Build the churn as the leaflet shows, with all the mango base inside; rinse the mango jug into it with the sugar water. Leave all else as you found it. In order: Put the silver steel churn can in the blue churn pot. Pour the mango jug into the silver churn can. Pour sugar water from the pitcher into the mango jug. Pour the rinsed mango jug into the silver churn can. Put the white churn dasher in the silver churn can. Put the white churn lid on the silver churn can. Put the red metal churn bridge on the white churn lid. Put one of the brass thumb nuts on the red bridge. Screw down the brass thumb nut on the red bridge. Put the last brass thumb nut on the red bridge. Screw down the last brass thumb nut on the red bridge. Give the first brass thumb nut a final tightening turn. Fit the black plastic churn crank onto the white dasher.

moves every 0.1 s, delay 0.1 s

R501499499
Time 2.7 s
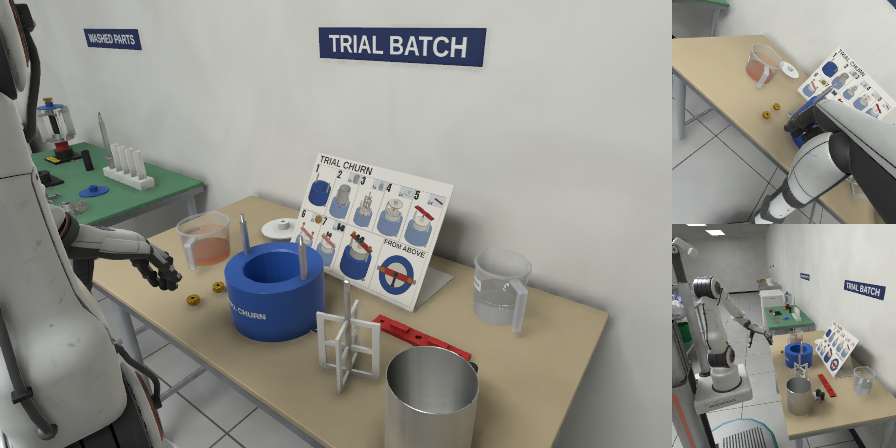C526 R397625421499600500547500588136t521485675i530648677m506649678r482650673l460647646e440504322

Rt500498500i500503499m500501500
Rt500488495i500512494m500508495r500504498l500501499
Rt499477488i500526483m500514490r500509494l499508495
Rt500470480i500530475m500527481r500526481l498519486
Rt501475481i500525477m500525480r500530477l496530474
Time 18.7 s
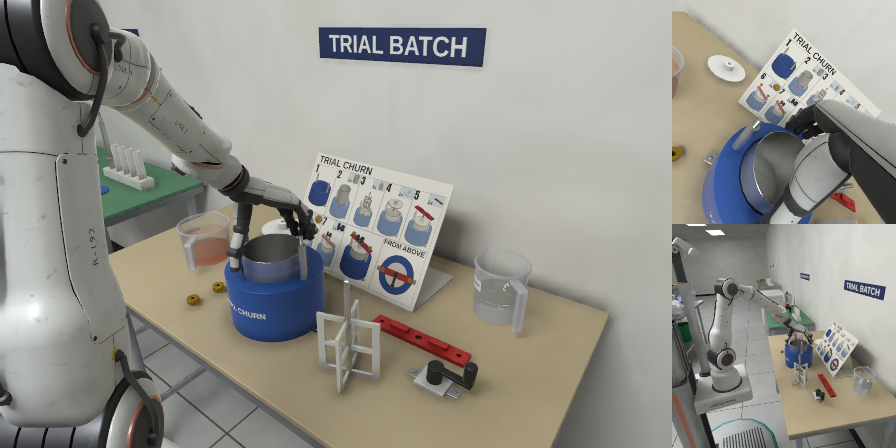C526 R460622465503600500562498579136t521473669i530656673m506656674r482657669l461650644e441507345

R500465499t500499499m500505497l500506496
R500456499t500501500l499508494
R500458499t500501500
R501475499
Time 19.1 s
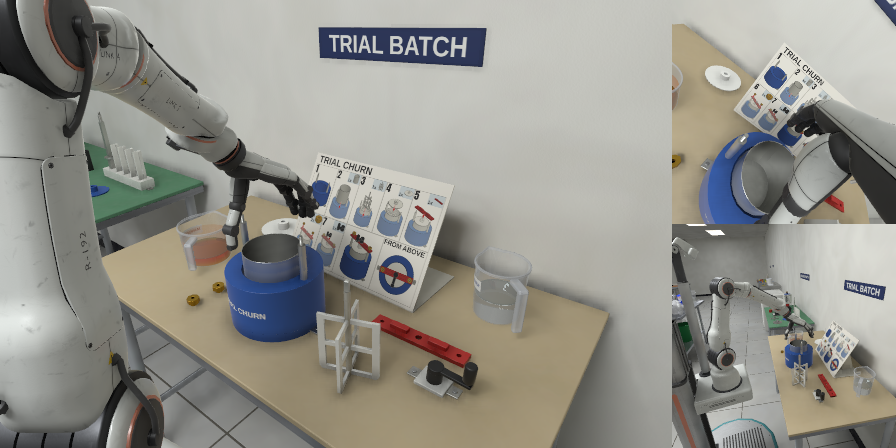C526 R460605465503600500562498579136t521473668i530660670m506661671r482661666l461655641e441506338

R501492499l499504497
hold
hold
hold
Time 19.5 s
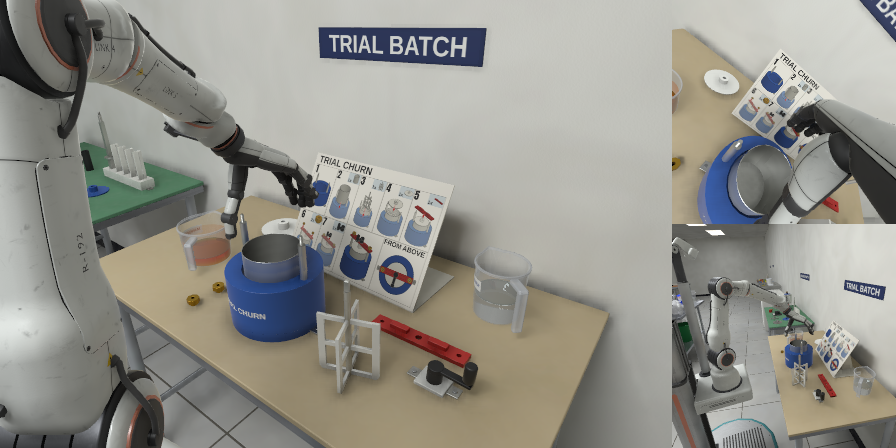C526 R460603465503600500562498579136t521473668i530660670m506661671r482661666l461656640e441505338

hold
Rl499502499 B504501496
R500499499 B516502484
B532504470
B544506459
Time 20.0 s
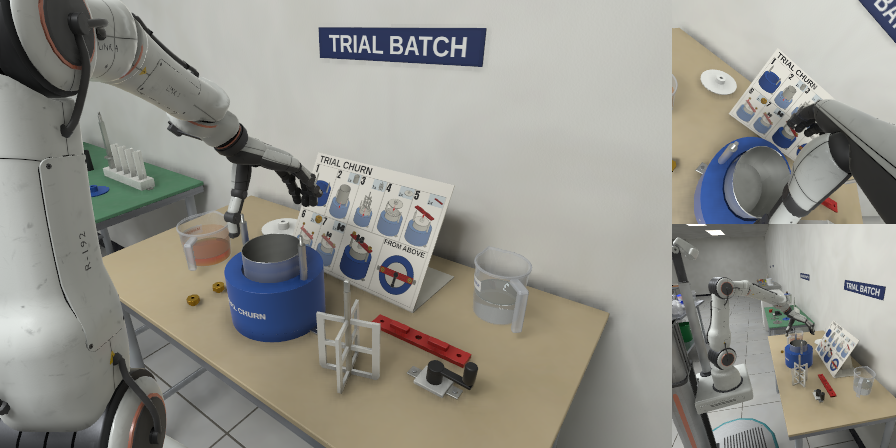C526 R466603467503600500564497576136t521473668i530660670m506661671r482661666l460658638e445505344

B548506456
B543505459
B531504470
B515502485
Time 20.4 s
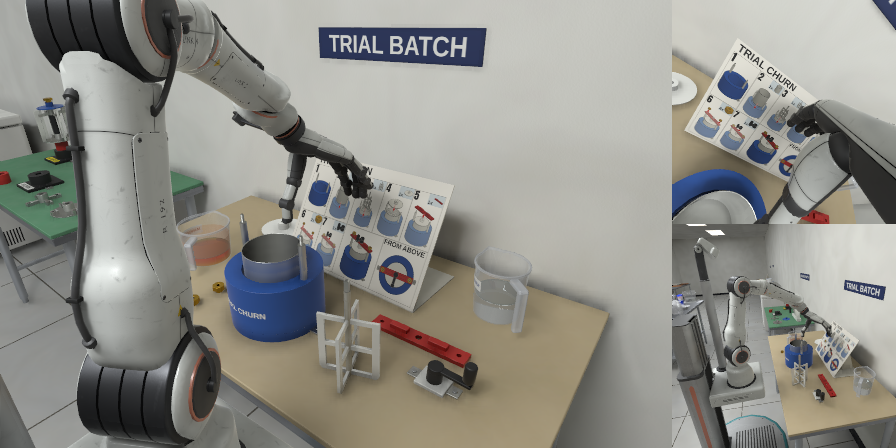C526 R494604481502600499573499568136t522473668i530660670m506661671r482661666l460658638e456505360

hold
hold
hold
hold
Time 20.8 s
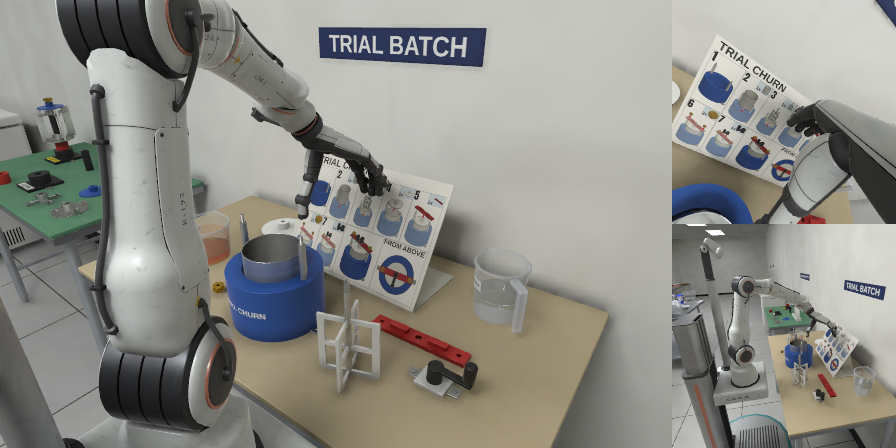C526 R497603481503600500574498567136t522473668i530660670m506661671r482661666l460658638e457505360

hold
hold
hold
R494489502500493500500
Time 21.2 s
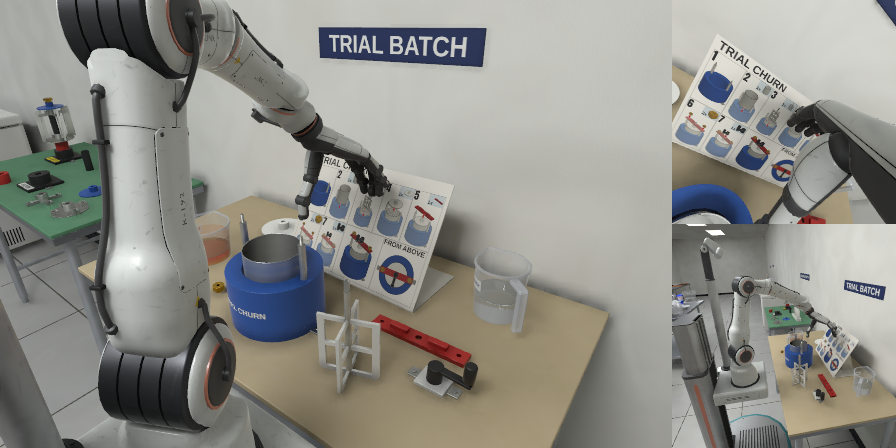C526 R497603482503600499574498567136t522473668i530660670m506661671r482661666l460658638e457505360

R486481505500487500500
R478484509500484500500
R470493512500483501500
R467498514500483501500
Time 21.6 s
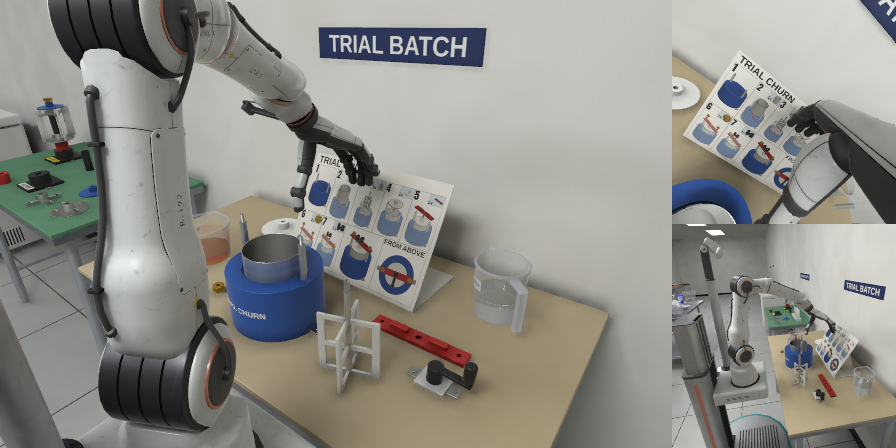C526 R490598485503600500560498580136t522473668i530660670m506661671r482661666l460658638e456505358

R465499515500482501500
R465499515500483501500
R465499515500483501500
R465500515500483502500
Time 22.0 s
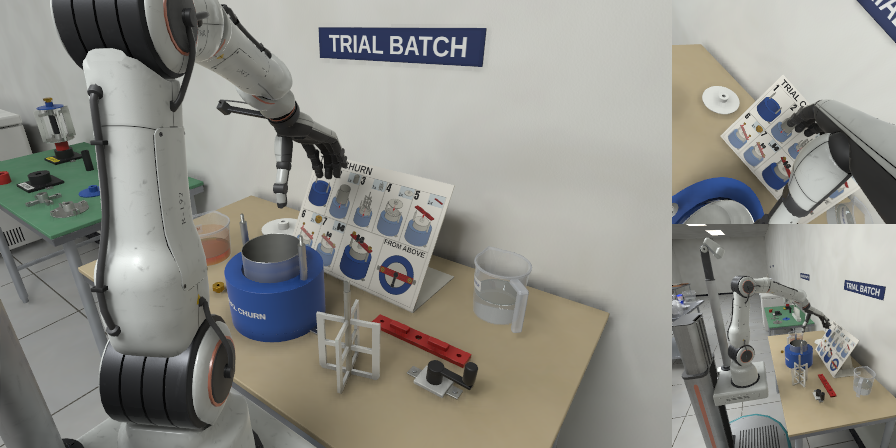C526 R474597492504600499536499593136t522473668i530660670m506661671r482661666l460658638e455506361

R465499515501483502500
R465499515501483502500
R466499515501483501500
R466500515500482501500
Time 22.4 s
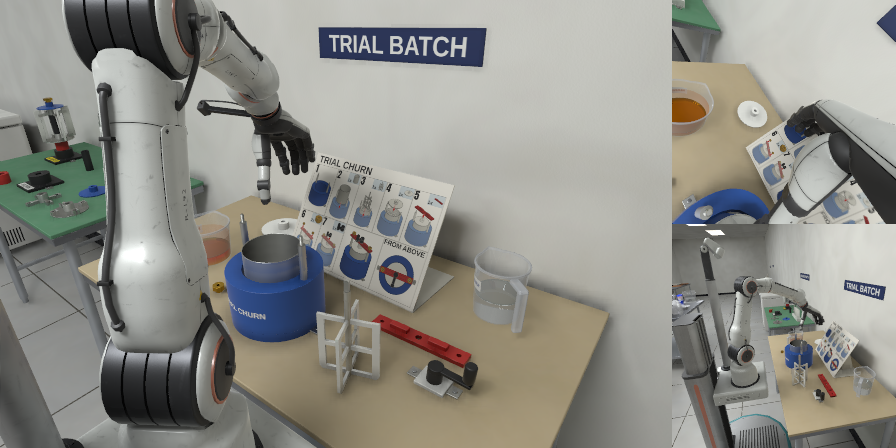C526 R459597500503600500510500599136t522473668i530660670m506661671r482661666l460658638e455507367

R465499514500482502500
R465499514500483502500
R465500515500483502500
R465500515501483502500
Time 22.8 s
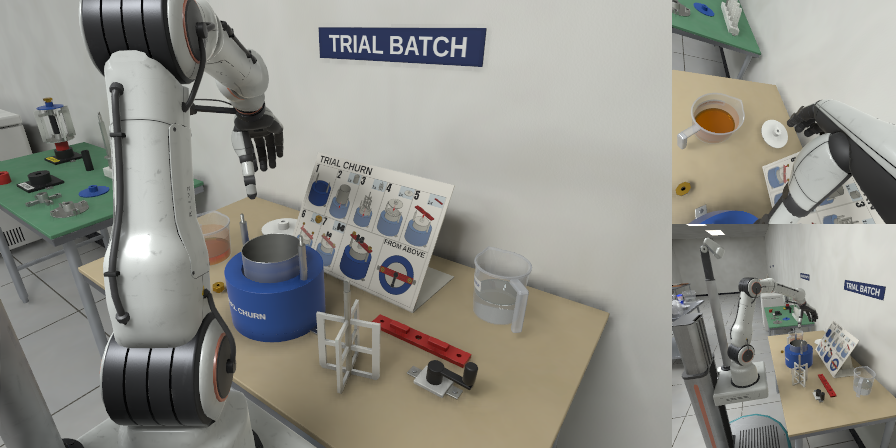C526 R443597507503600500483501598136t522473668i530660670m506661671r482661666l460658638e453510375

R466499515501484502500
R465499515500483502500
R465500515500483502500
R465500514500483501500
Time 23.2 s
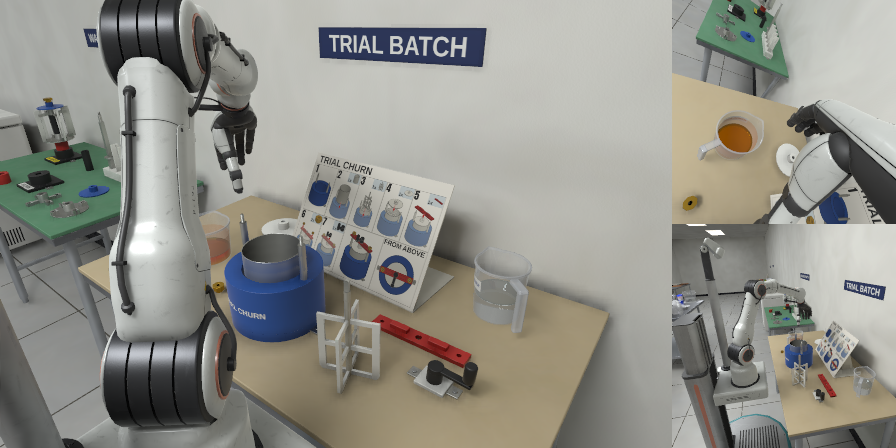C526 R428597514502600500457501590136t522473668i530660670m506661671r482661666l460658638e451515386

R465499514500483501500
R466500515500483502500
R467503514500483502500
R470509512500483502500
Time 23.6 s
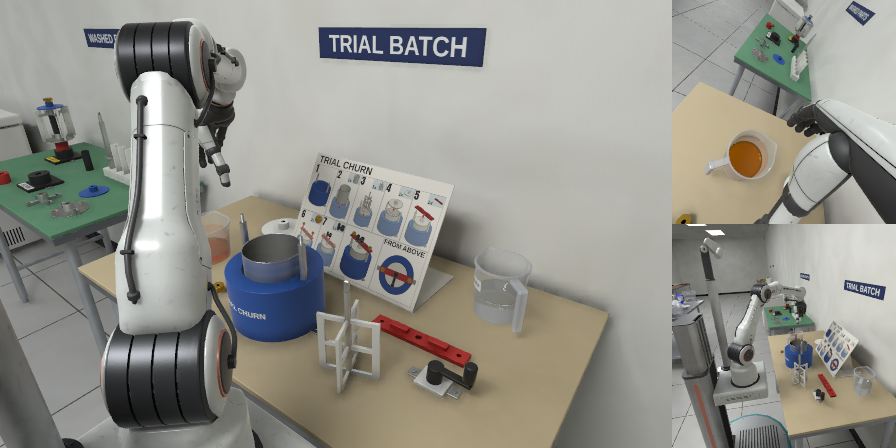C526 R413598521502600500435501576136t522473668i530660670m506661671r482661666l460658638e448523398

R475517510500483502500
R482527508500484501500
R489535504500485501500
R494540501500485502500
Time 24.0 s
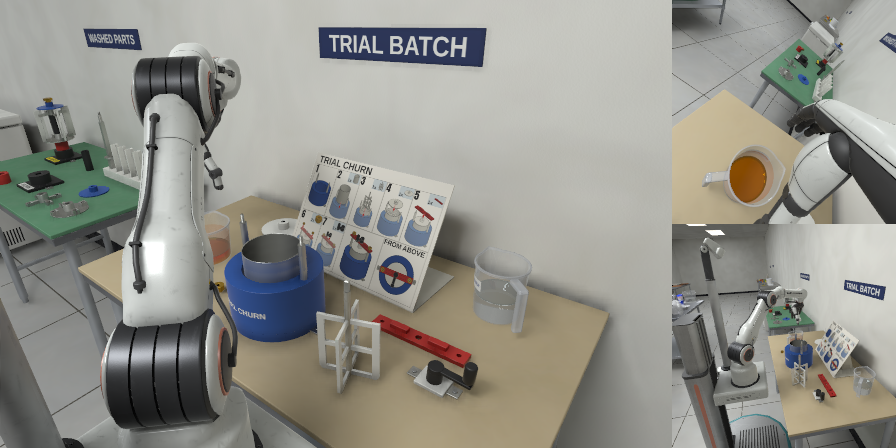C526 R403607525501600500417501556136t522473668i530660670m506661671r482661666l460658638e445535410

R499542499500487502500
R501541499500488501500
R500536498500490500500
R500521498500494500500
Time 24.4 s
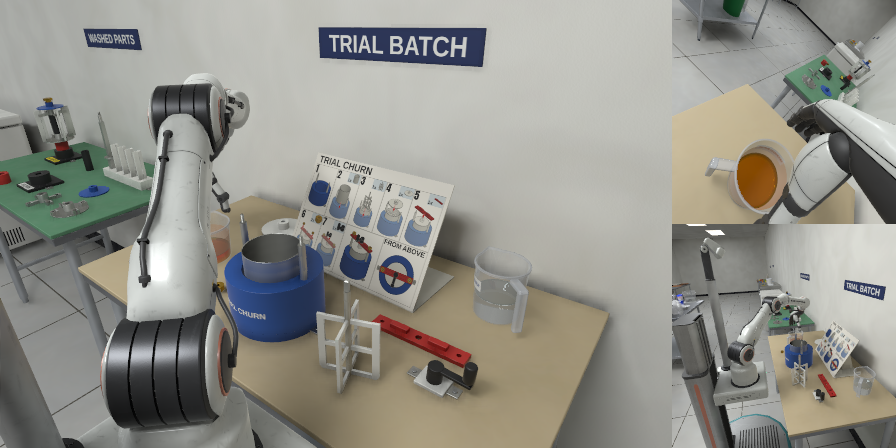C526 R402625526500600500408500538136t522473668i530660670m506661671r482661666l460658638e446544417

hold
R501498499
hold
hold
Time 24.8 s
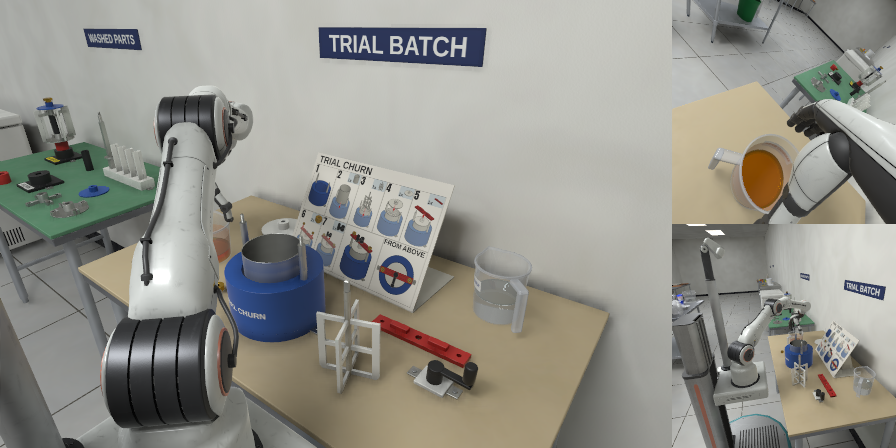C526 R402629526500600500406500535136t522473668i530660670m506661671r482661666l460658638e446545418

hold
R501512500500501500500
R501526502
R501532501
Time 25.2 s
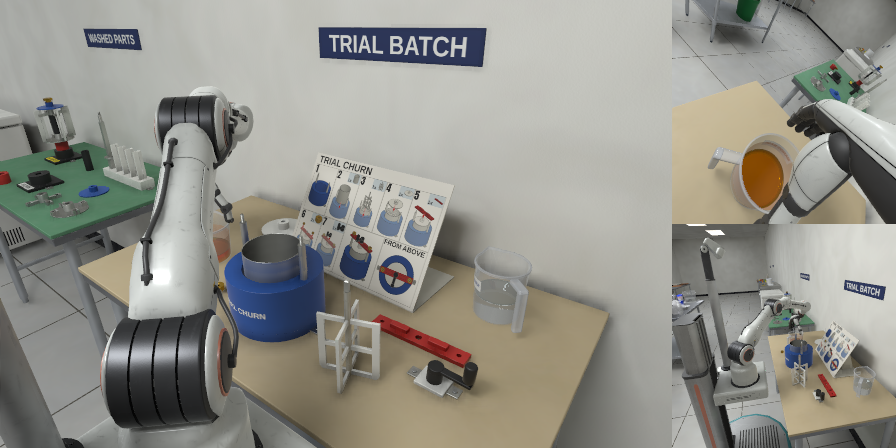C526 R402633526500600500407500536136t522473668i530660670m506661671r482661666l460658638e446548419

R500527500
R500521499
R500516498
R501507499
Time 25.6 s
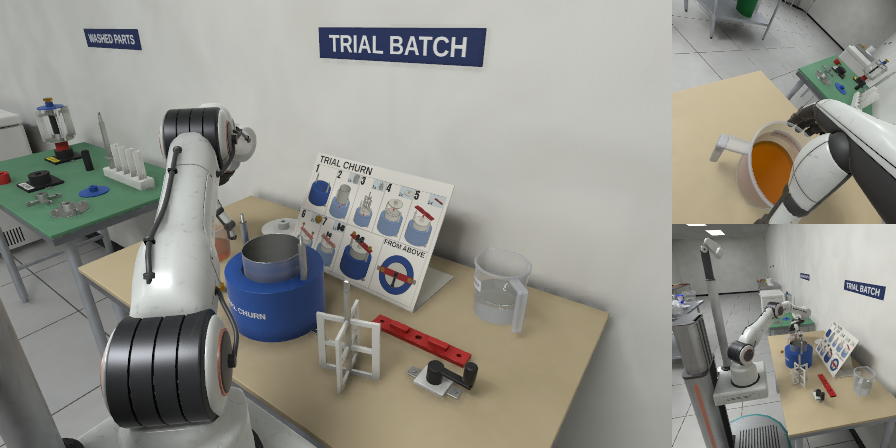C526 R402645527500600500407500536136t522473668i530660670m506661671r482661666l460658638e445551421

R500501499
hold
R500499498
Rt500502502i500496502m500497502r500497502l500497502
Rt500504503i500494503m500494503r500495503l500495504
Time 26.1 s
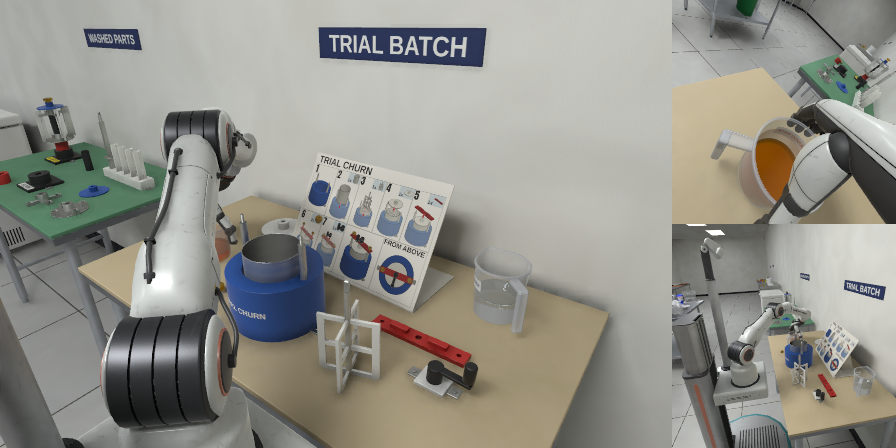C526 R402646527500600500407500536136t522473668i530660670m506661671r482661666l460658638e446552421

Ri500495503m500494503r500495503
Rt500505503i500496503m500495503r500495503l500495503
Rt500499499i500499501m500496503r500496503l500495503
Ri500500499m500496503r500496503l500493505
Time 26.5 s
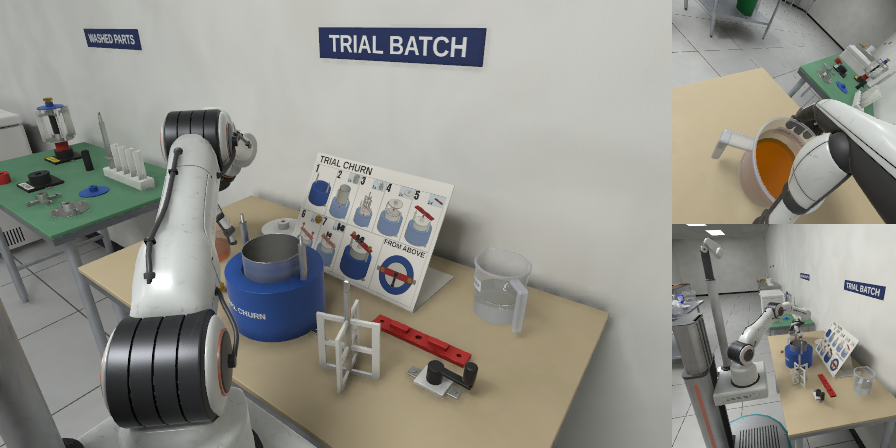C526 R402646527500600500407500536136t521475671i530656673m506654675r482655670l460651643e446551421

Ri500500499m500495502r500495502l500496503
Rm500494501r500494501
Rm500495501r500494501l500498501
Ri500501500m500496501r500495501l500497501
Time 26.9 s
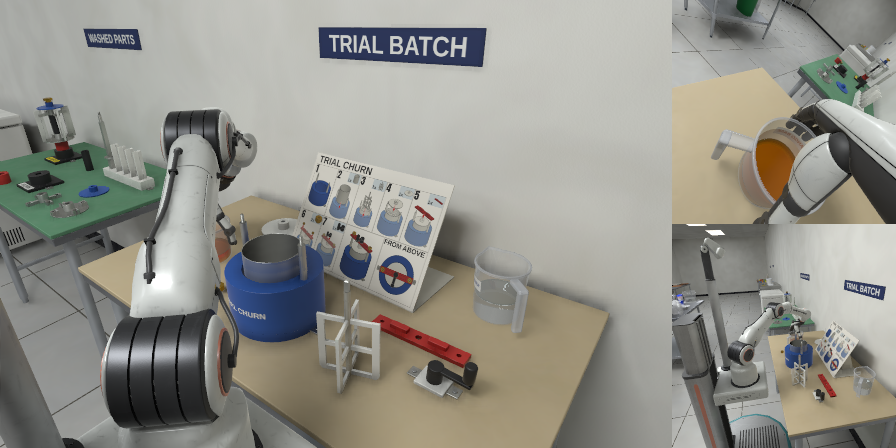C526 R402646527500600500407500536136t521474669i530656672m506648678r482649672l460646646e446552421

Rm500494500r500494500l500498501
Rl500501500
Rm500496500r500496500l500502499
Rm500495500r500495500l501500500
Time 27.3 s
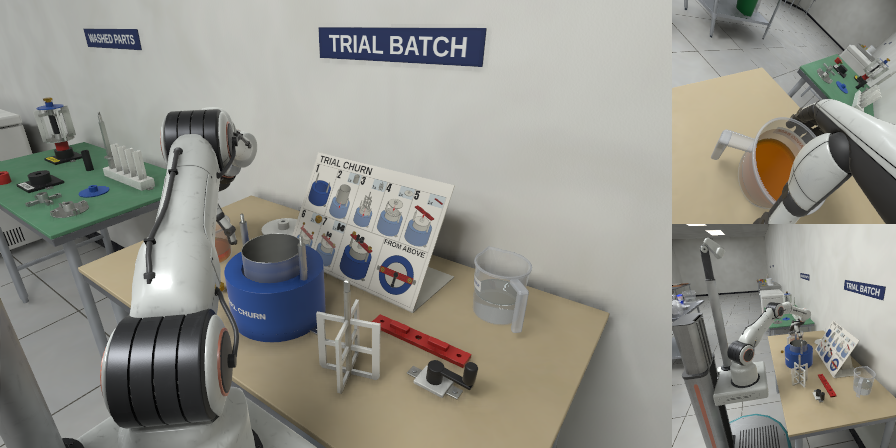C526 R402646527500600500407500536136t521474669i530657672m506642678r483642672l460645647e446551421

Rm500495500r500494500l501497502
Ri500498501m499500500r500503500l500499500
Rt500512504i500492503m500498501
Rt500524506i499487504m500494500
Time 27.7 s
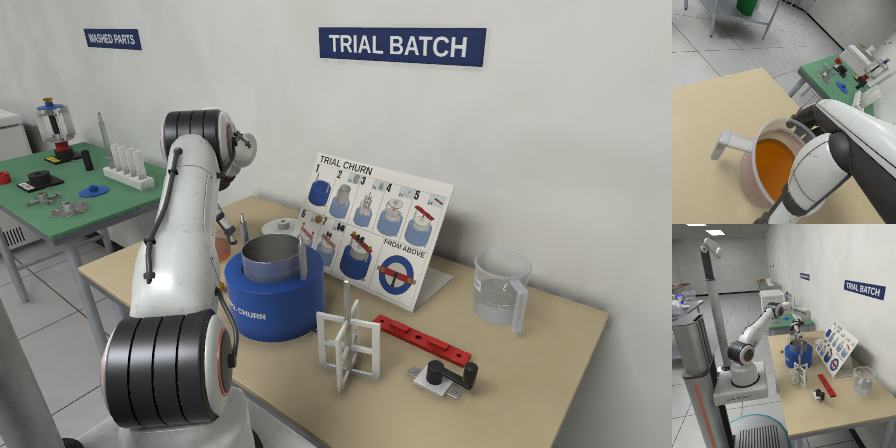C526 R402646527500600500407500536136t521474669i530656673m505640678r483640673l461641649e446552421

Rt500532506i499484504m500491500
Rt500525505i499486504m500489500l500501500
Ri499483505m500485500r500499500l500500501
Rt499517503
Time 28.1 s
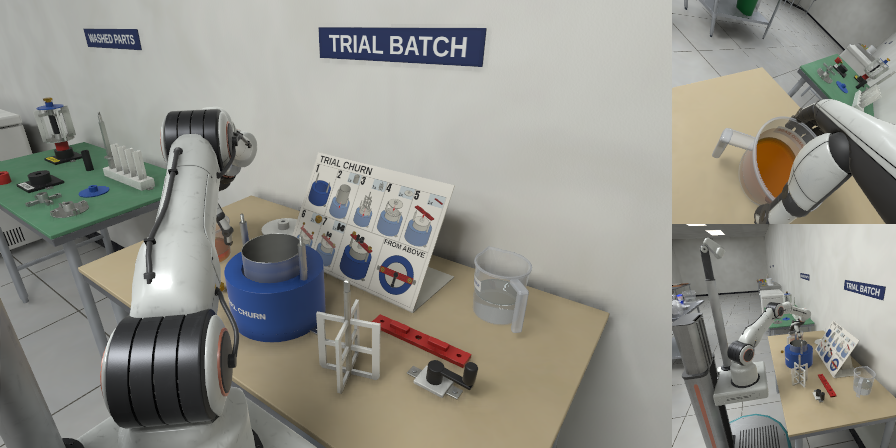C526 R402646527501600500407500536136t523490674i530654673m505643678r483643673l461643648e445551421

Rt497517502i500481506
hold
hold
R500488499500500501500
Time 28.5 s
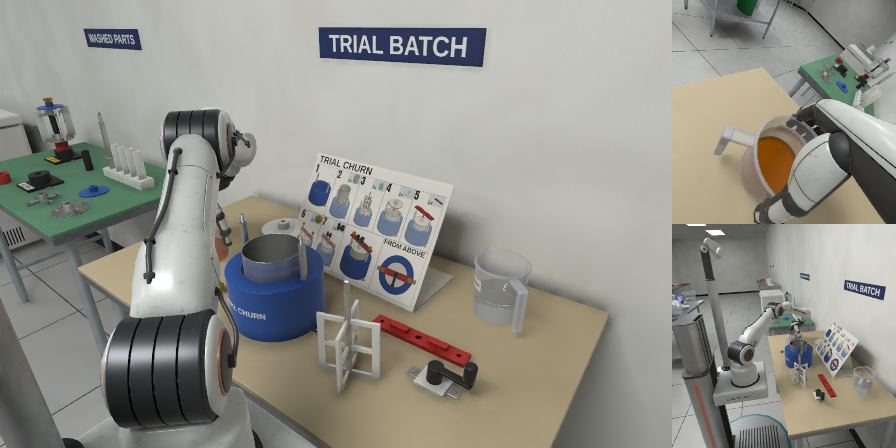C526 R402646527501600500407501536136t523491675i530659671m505645677r483642673l461640650e445552421

R500477498500501501500t497515501i499476508m501481501
R500469495500502501500
R499469487499503501500
R497473474499505501500
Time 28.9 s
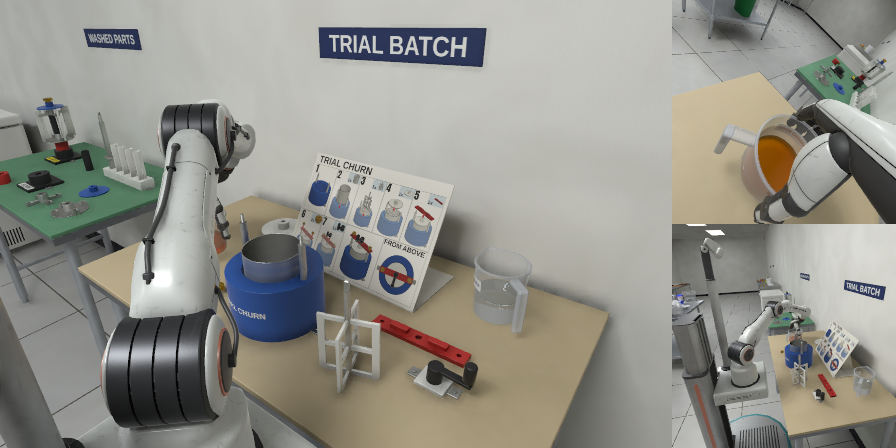C526 R402637525500600499407500538136t523491676i531662670m506646677r483642673l461640650e446545417

R495475462498508501500t496514501i499472509
R495476455497510502500
R495476453496510502500
R495476453496510501500
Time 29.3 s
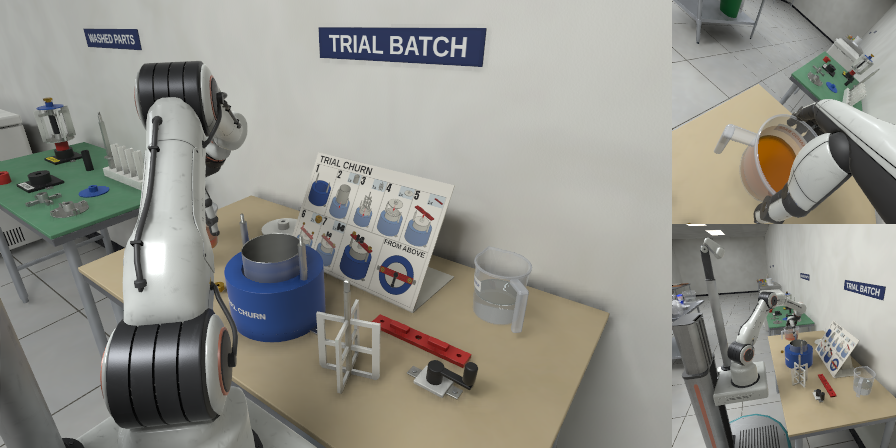C526 R400628509497600497413499550136t523490676i531661670m506646677r483642673l461640650e446525401

R496476453496510501500t495514501i499471509
R500476453496511502500
R505475454496511502500
R510474456496510501500
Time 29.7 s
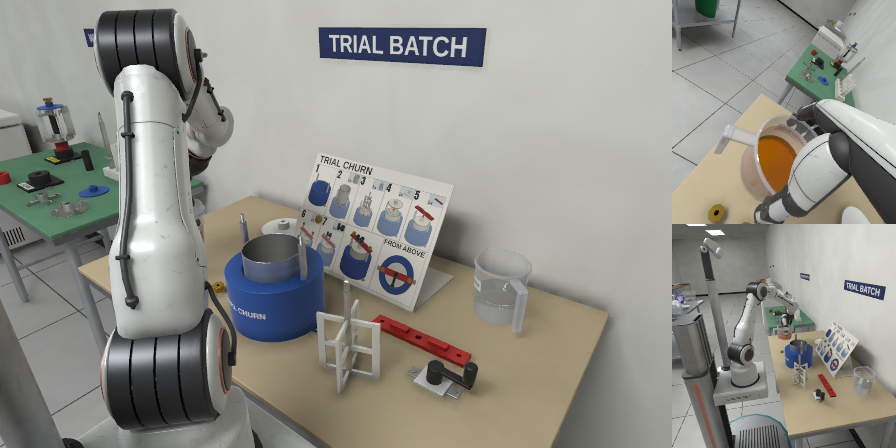C526 R399618488493599493423499564136t522490675i531661671m506646677r483642673l461640650e448512379

R514474458495511501500t496513500i499470509
R520475459495511502500
R526475461495511502500
R530475465495511501500
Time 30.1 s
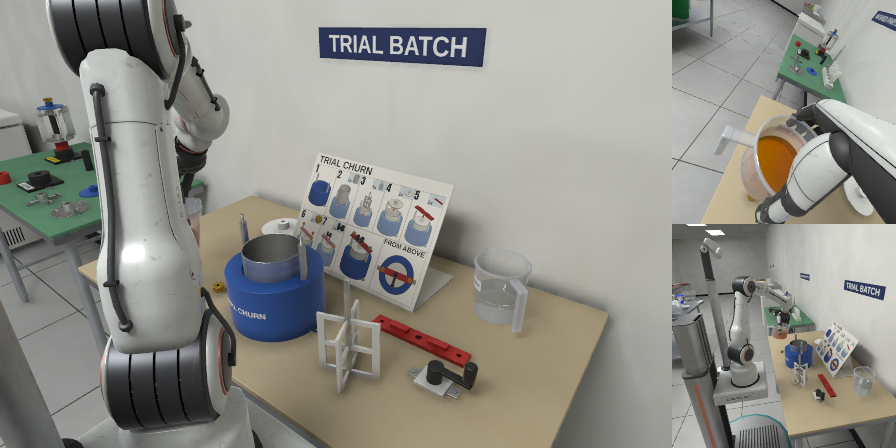C526 R406608469488599489436500576136t521492675i531658672m506645678r483642673l461640650e452505357

R533475468495510501500
R535476469496510501500
R538477470496510501500
R538477471495510501500t498511501i498473508m500480501
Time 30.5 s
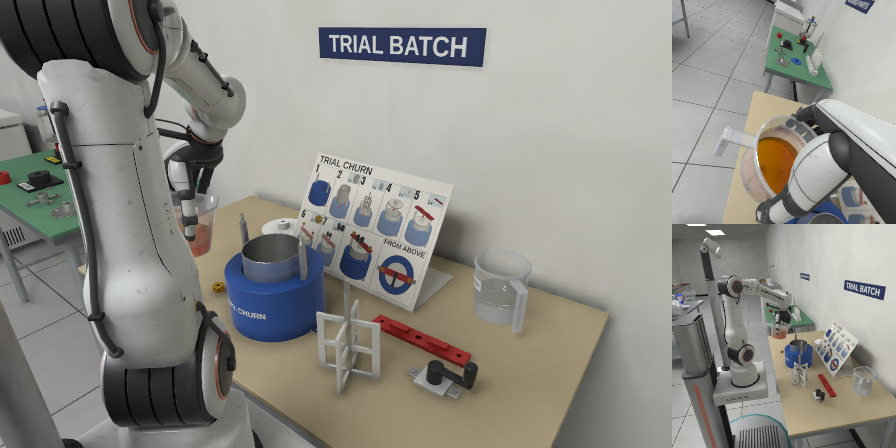C526 R420598455483598487450502586136t521492675i531657672m506645678r483642673l461640650e454504336

R537479473494509501500
R533485481493507504500
R528493491492505507500
R520500501491502508500
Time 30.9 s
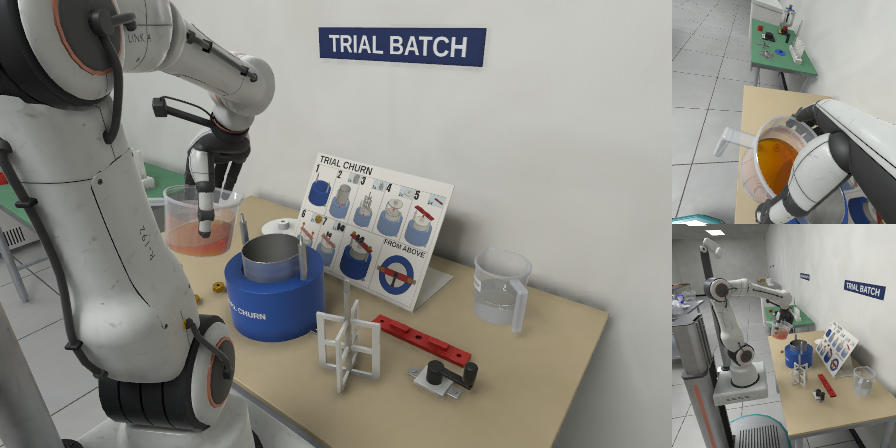C526 R434592444475595483461506592136t521491675i531657672m505644678r483642673l461640650e451505329

R513504506492500508500t499512501i498471508m501481501
R507503505495499505500
hold
hold
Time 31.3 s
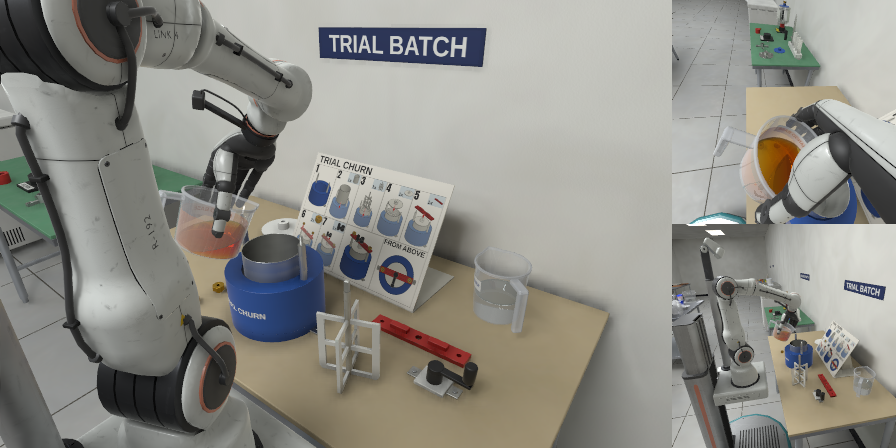C526 R438593445466590475461511591136t522490675i530657672m506644678r483642673l461640650e452504337

hold
R504510500496499505500
R507521500492498510500
R509519501490498512500
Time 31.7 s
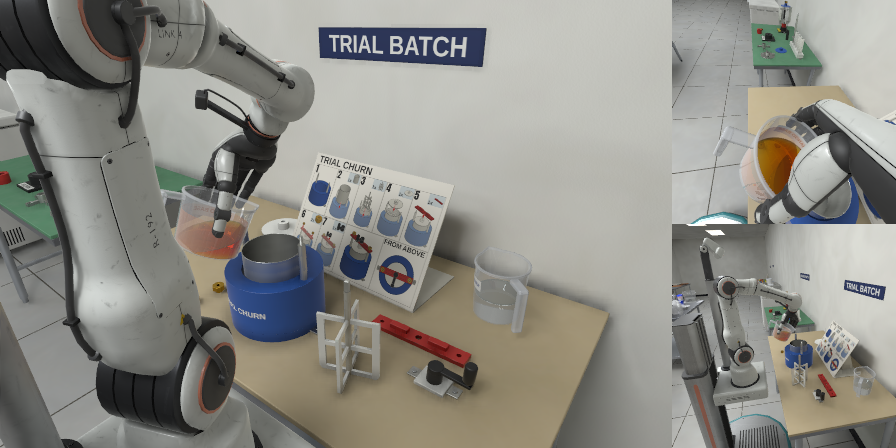C526 R439596445462588470459513590136t522490675i530657672m506644678r483642673l461640650e454504345

R508509501490498512500
R508502501490498512500
R509499502491498511500
R509499502491498510500
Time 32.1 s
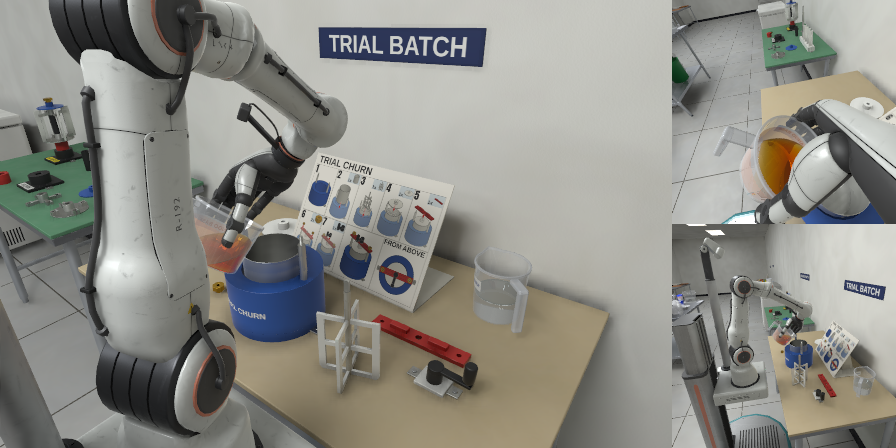C526 R442600445449574456453518586136t522490675i530657672m505644678r483642673l461640650e461506360

R508501501491498510500
R505501501493499508500
R503499501496500505500
R502499500496500504500
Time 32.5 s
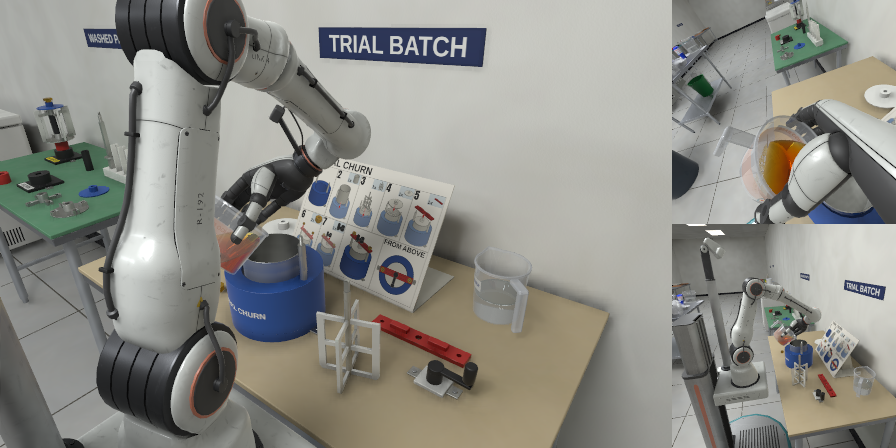C526 R444600446441561448448521583136t522490675i530657672m505644678r483642673l461640650e466509370

R502499500496500504500
R502499500497500504500
R502499500497500504500
R502499500497500504500
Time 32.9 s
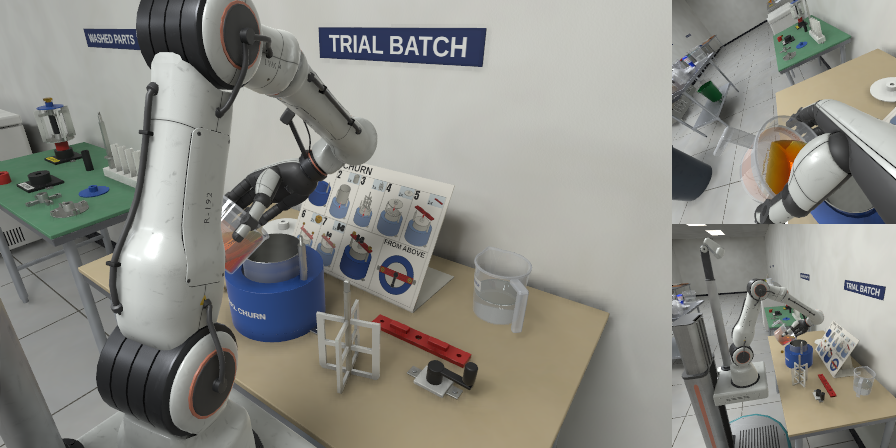C526 R445600446437555444447522582136t522490675i530657672m505644678r483642673l461640650e468511374

R502499501497500504500
R502499501497500504500
R502499500497500503500
R502498500496500504500
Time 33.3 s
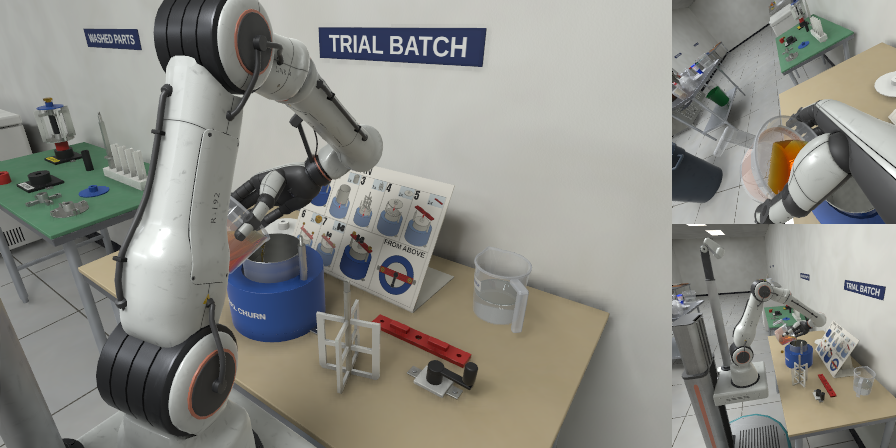C526 R445600447434548442446523581136t522490675i530657672m505644678r483642673l461640650e471513378

R502497500496500504500
R502498501497501504500
R502498501497501504500
R502498500497500504500
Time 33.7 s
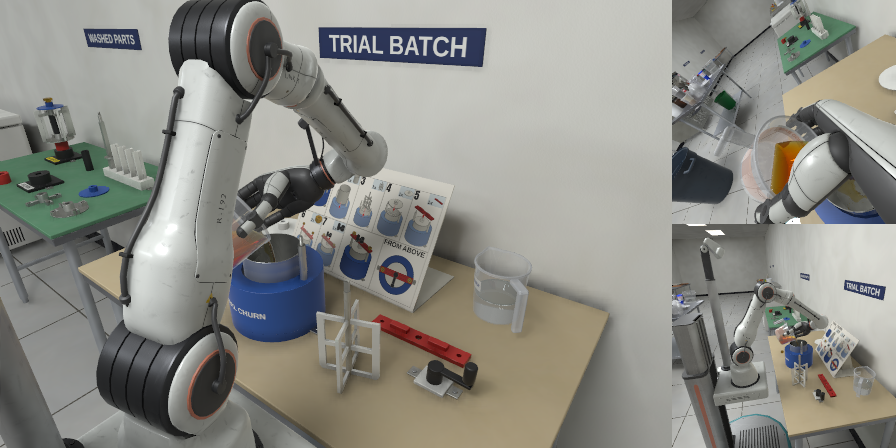C526 R446599447432541440445524580136t522490675i530657672m505644678r483642673l461640650e473515381

R502498500497500504500t500523503i499475508m501476499r500499500l499501500
R502498500497500504500t500531507i499470510r500493500l500497502
R503498501496500504500t500531506r500490500l500494503
R503498501496500504500
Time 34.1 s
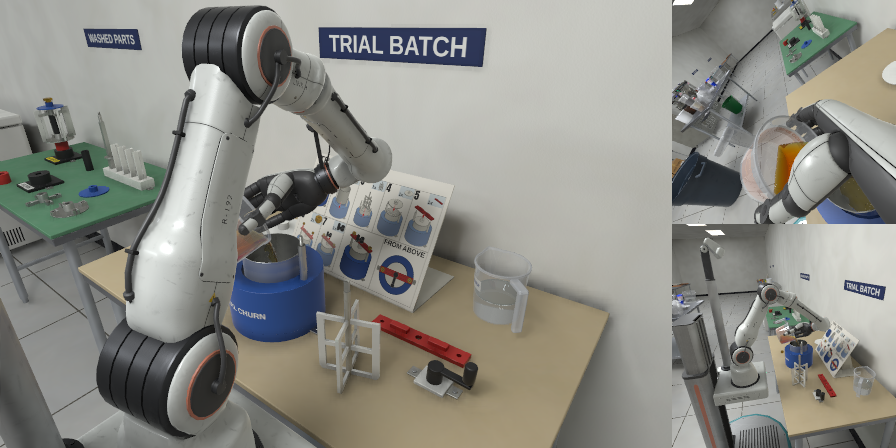C526 R447599448429534438443525578136t520479673i531659673m505642678r483638673l461639650e475517385

R502497501497500504500
R502497500497500504500
R502497500496500504500t502543509r500495501
R503498501496500504500
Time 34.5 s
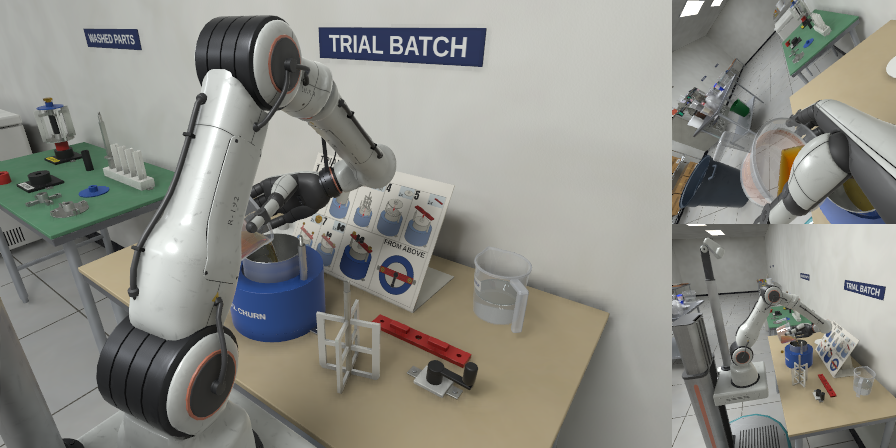C526 R447598449428526436442526577136t519477672i532660672m504641678r482636672l461634652e477520388

R503497501496500504500
R503497501496500505500
R503498501495500506500
R503499502494500506500
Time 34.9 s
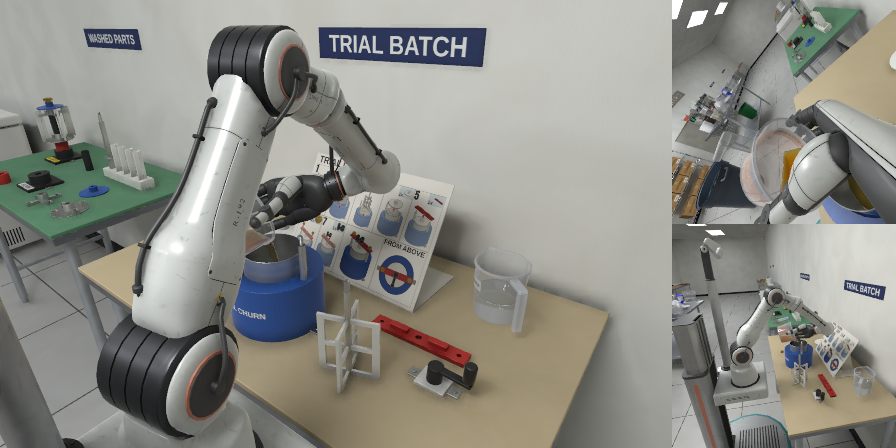C526 R449596450426517435440526575136t519476672i532659673m504640678r482635673l461634652e479523392

R503499502495500506500
R504499502495500506500
R504498501495500506500
R503497501495500506500
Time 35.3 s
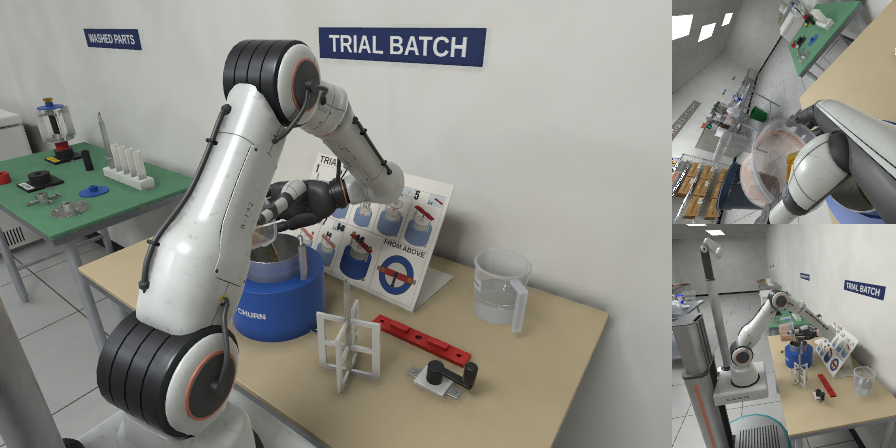C526 R450596451425505434437527573136t519476672i532659673m504640678r482635673l461634652e482527396

R503495502494500506500
R504494502494500506500
R504493502495501506500
R504493502495500506500
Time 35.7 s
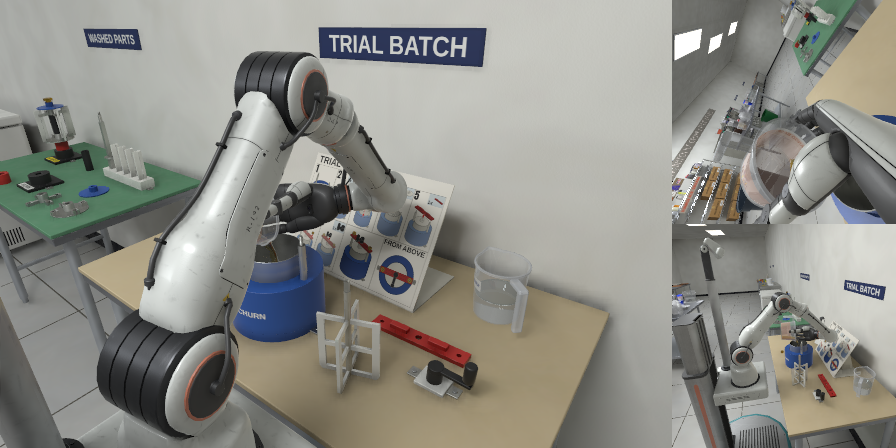C526 R452593453425493434435527571136t519476672i532659673m504640678r482635673l461634652e484530399

R504493502495500506500
R503493502495500506500
R503494501495500506500
R502496501
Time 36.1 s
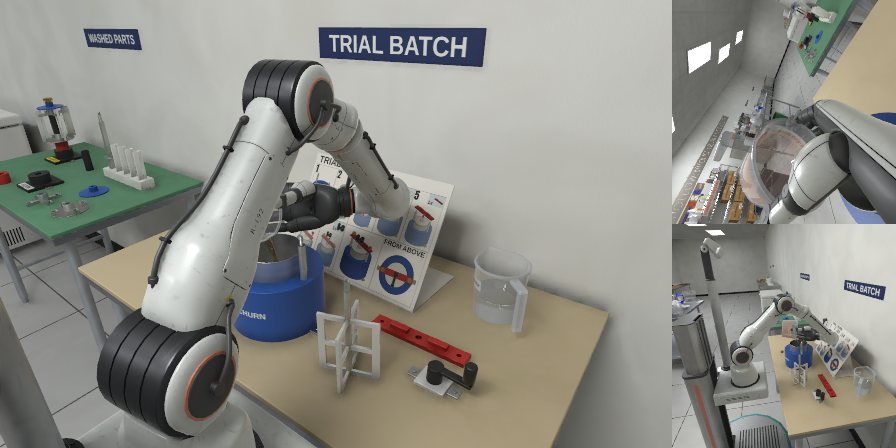C526 R453590454426481435433526569136t519476672i532659673m504640678r482635673l461634652e485533401

R501498500499500501500
hold
hold
hold
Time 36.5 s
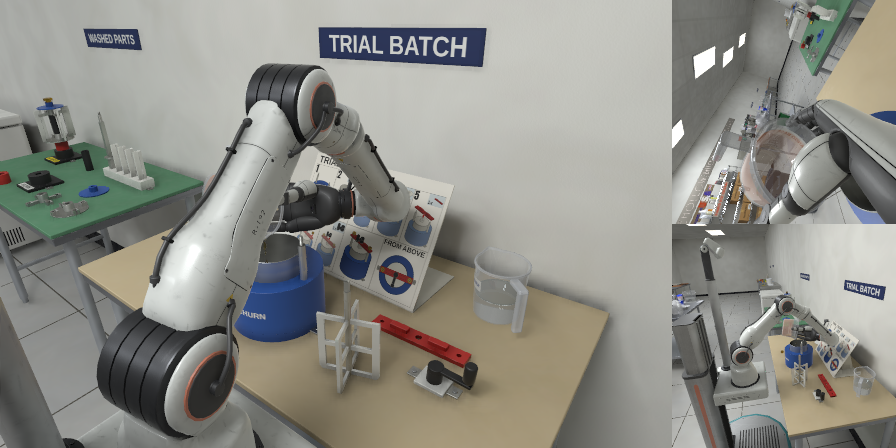C526 R454589454427478436432527568136t519476672i532659673m504640678r482635673l461634652e486534401

hold
R500499498
hold
hold
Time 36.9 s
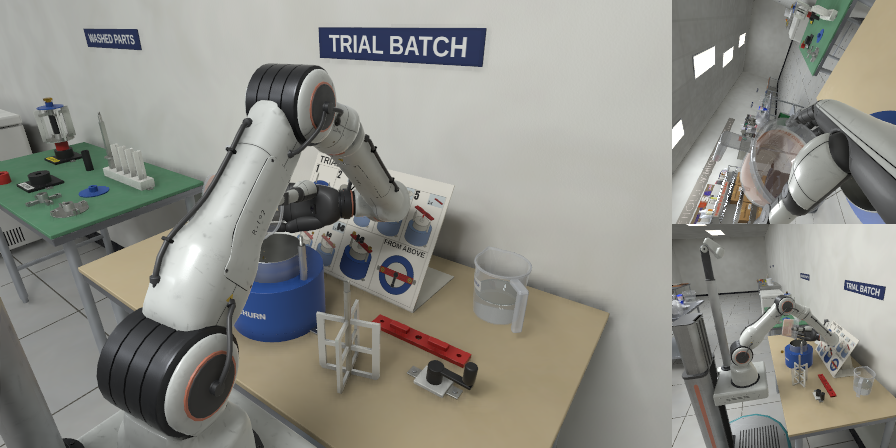C526 R454589454427478436432527568136t519476672i532659673m504640678r482635673l461634652e486534401

hold
hold
hold
hold
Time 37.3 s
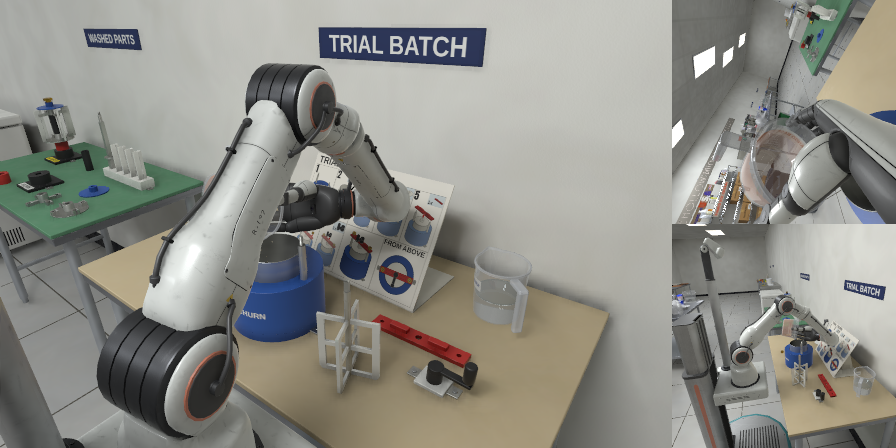C526 R454589454427478436432527568136t519476672i532659673m504640678r482635673l461634652e486534401

hold
hold
hold
hold
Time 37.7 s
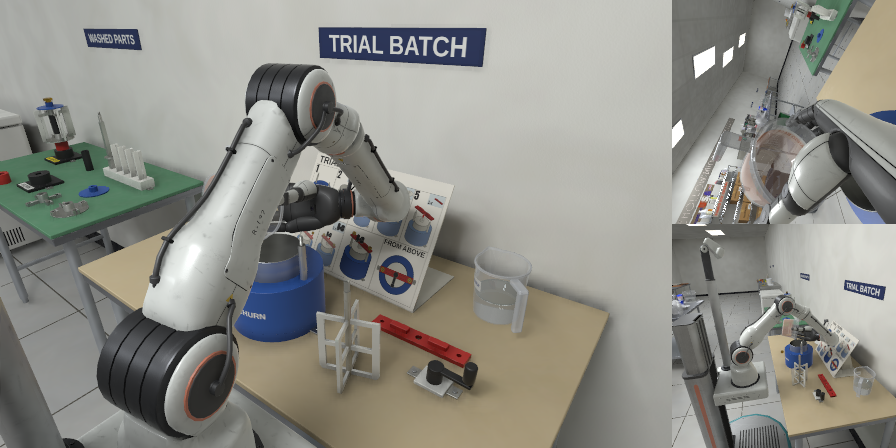C526 R454589454427478436432527568136t519476672i532659673m504640678r482635673l461634652e486534401

hold
hold
hold
R496504495505500494500
